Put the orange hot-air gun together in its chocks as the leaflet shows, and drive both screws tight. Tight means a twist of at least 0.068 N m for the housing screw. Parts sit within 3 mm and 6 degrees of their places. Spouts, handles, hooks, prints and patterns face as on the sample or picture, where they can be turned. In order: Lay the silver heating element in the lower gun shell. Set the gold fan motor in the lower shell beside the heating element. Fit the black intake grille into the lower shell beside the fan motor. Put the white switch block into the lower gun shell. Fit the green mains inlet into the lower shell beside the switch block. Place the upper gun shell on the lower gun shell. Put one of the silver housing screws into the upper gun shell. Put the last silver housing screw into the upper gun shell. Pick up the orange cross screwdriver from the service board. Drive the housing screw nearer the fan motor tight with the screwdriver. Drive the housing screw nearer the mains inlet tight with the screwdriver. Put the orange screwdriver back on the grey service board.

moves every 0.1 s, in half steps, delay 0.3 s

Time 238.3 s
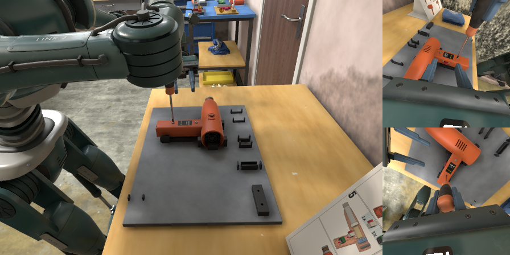C535 R482570412500600500562501421028e485527338 L493591436512544411401502487044e422557523

R500508502502610502500
R500508502502610500500
R500508502502608500500
R500508502502610500500
R502508502502610500500
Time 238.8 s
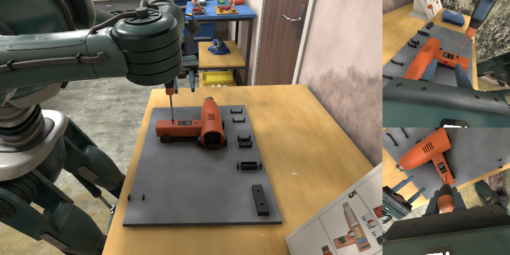C535 R482570412500600501456500410028e485526338 L493591436512544411401502488044e422557523

R502508502502610500500
R500508500502610500500
R500508500502610498500
R502508502502610500500
R502508502502610500500
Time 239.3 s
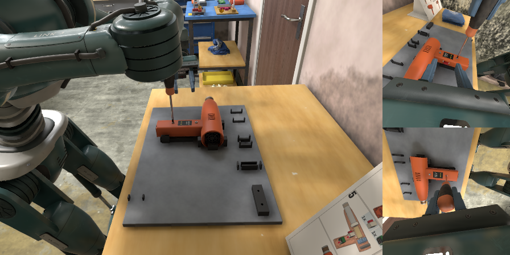C535 R482570413500600500402500480028e485525338 L493591436512544411401502487044e422557523

R502508502502610500500
R502508500502610498500
R502508500502610498500
R502508500500610500500
R502508500500610500500
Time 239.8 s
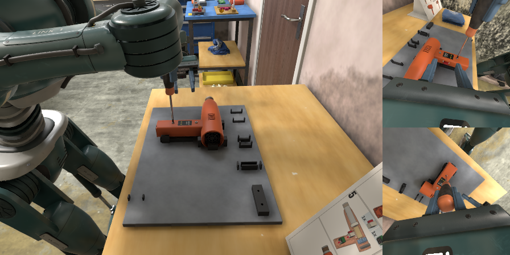C535 R482570413500600500432500574028e485523338 L493591436512544411401502487044e422557523

R500508500500612498500
R500508500500610498500
R502508500500610500500
R502508500500604500500
R502508500500566500500
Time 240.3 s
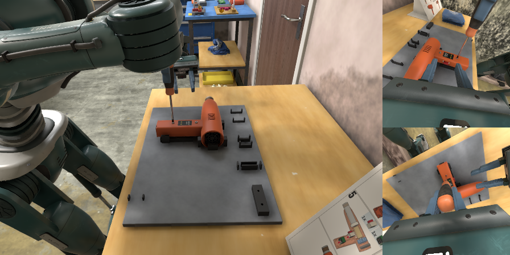C535 R482570413500600500528500596028e485521338 L493591436512544411401502487044e422557523

hold
hold
hold
R500500500
R500494500500496500500
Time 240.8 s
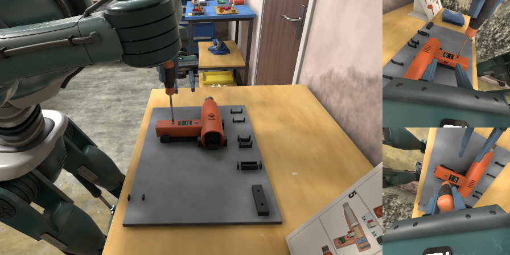C535 R482570413500600500583500556028e484520338 L493591436512544411401502487044e422557523

R500492500500460500500
R500494500500422498500
R500498500500406498500
R500498500500404500500
R500498500500402500500
R502500500500402500500
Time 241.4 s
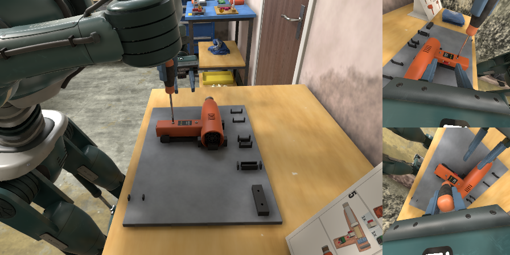C535 R482569413501600500562500578028e484520338 L493591436512544411401502487044e422557523

R500500500500404500500
R500500500500402500500
R500500500500402500500
R500500500500404500500
R500500500500402498500
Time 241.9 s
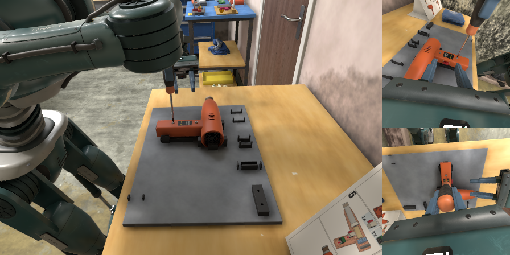C535 R482569413501600501475499597028e485522338 L493591436512544411401502487044e422557523

R500500500500402498500
R500500500500402500500
R500500500500402500500
R500500500500404500500
R500500500500402500500
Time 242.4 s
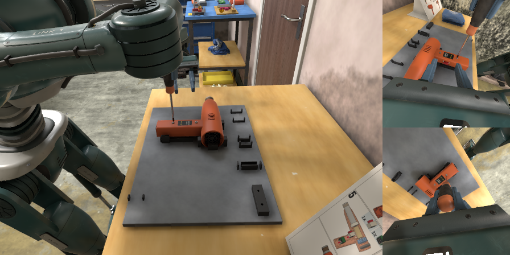C535 R482569413501600501407500538028e485523338 L493591436512544411401502487044e422557523

R500500500500402500500
R500500500500408500500
R500506500500442500500
R498514500
R498512500
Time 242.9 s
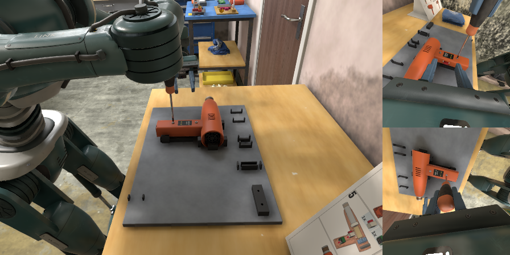C535 R482569413500600502414501448028e485525337 L493591436512544411401502487044e422557523

hold
hold
R500512500500540500500
R500512500500580500500
R500512500500594502500
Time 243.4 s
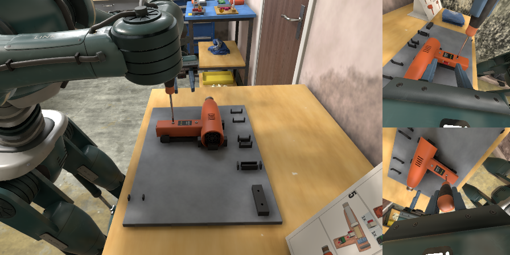C535 R482570413500600502430501428028e485526338 L493591436512544411401502488044e422557523

R500512500500596502500
R500512500500596502500
R500512500500596502500
R500512500500596502500
R500512500500596500500
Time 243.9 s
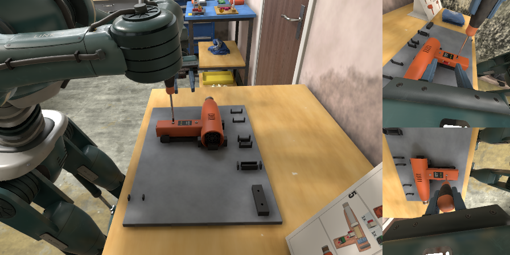C535 R482570413501600501401501484028e485525338 L493591436512544411401502487044e422557523

R500512500500596500500
R500512500500588500500
R500512500500558502500
hold
hold
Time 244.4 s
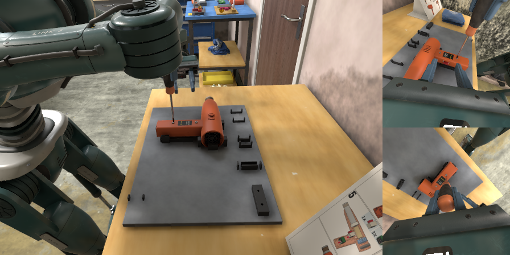C535 R482570413501600501425500566028e485523338 L493591436512544411401502487044e422557523

hold
R500512498500546500500e500510502
R500512498500590500500
R500512498500602502500
R500512498500606502500
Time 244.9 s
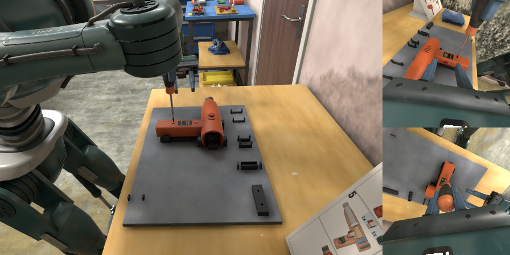C535 R482570413501600501444500583028e485523338 L493591436512544411401502487044e422557523

R500512500498606502500
R500514500498606502500
R500514498498606502500
R500514498500598502500
R500514498500562502500
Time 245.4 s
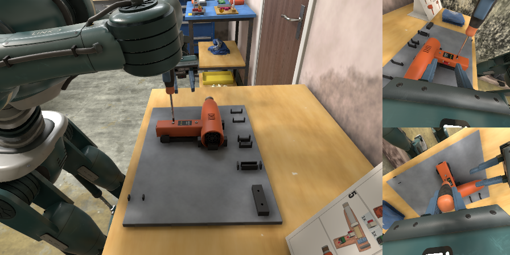C535 R482570413501600501531499595028e485522338 L493591436512544411401502488044e422557523

R500514498498524502500
hold
hold
R498514498498492500500
R498512498498486500500
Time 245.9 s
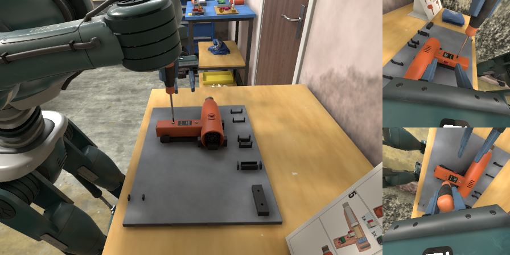C535 R482570413501600501583499556028e484521338 L493591436512544411401502487044e422557523

R500510498498490502500
R500506498
R500498498498496502500
R500490498498490500500
R500484500500472500500
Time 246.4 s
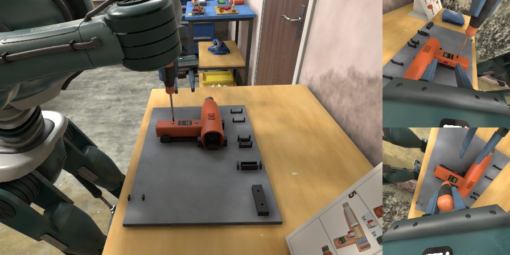C535 R482570413501600501579499562028e484521338 L493591436512544411401502487044e422558523

R500484500500452500500
R500488500500430500500
R500492500500410500500
R500496500500400500500
R500498500500396500500
